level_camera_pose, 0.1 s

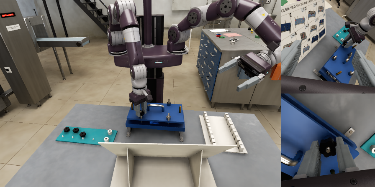R -21 504 640, 0 100 -1, -78 0 -62, 30. L 328 279 541, -89 40 -21, -34 -29 90, 94. Base. Camera 651, -2 52 85, 100 4 0
R495626410500600499422500438030 L582570385411540479466471590094 B500500500

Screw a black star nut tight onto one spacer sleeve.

R495625410500600499422500438044
